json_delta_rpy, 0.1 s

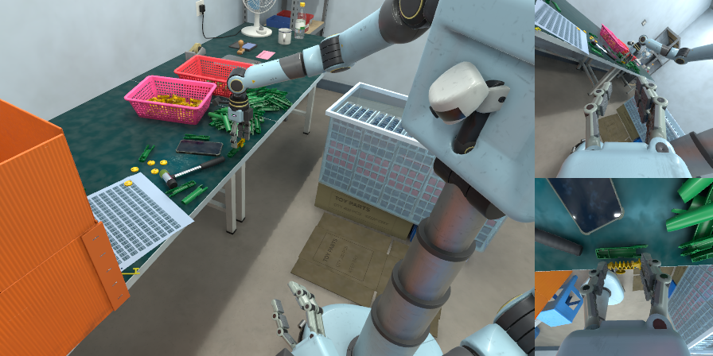R 297 -669 46, 0 0 -100, -71 -70 0, 55. L 397 28 158, 1 -100 0, -75 -1 67, 40. Camera 576 346 744, -28 -72 -64, -94 33 5

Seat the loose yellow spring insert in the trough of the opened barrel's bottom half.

{"right": {"position": {"x": 2.7, "y": -3.0, "z": -3.9}, "grip": 0.48}}
